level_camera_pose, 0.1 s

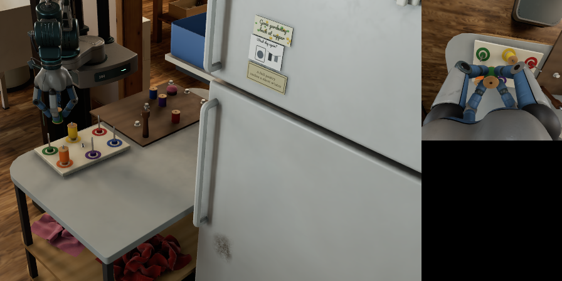R -430 835 1421, 0 100 1, 99 0 17, 26, tips 0 -22 157, 20 0 157, 0 23 158, -25 0 157. Camera 988, 4 54 84, 100 -7 0
R393709605500600501599500517026t500500500i500500500m500500500r500500500

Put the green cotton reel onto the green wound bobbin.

R386711601500600500599500511011t500508496i491500495m498487494r513500494
